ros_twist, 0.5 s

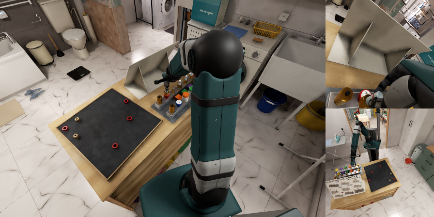R 601 -66 176, 0 0 -100, 99 -15 0, 2, tips 15 35 124, 16 60 125, 7 45 63. Base. Head -18 52. Camera 11 150 778, 59 -19 -79, -31 -95 0

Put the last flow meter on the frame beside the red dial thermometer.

twist: {linear: {x: 0.121, y: -0.124, z: -0.073}, angular: {x: 0.00, y: 0.00, z: -0.17}}
gripper: {position: 0.000}
thumb: {thumb_x: 0.000, thumb_y: 0.000, thumb_z: 0.000}
index: {index_x: 0.000, index_y: 0.000, index_z: 0.000}
middle: {middle_x: 0.000, middle_y: 0.000, middle_z: 0.000}
cmd_vel: {linear: {x: 0.000, y: 0.000}, angular: {z: 0.000}}
head: {pan: 0.00, tilt: 0.00}
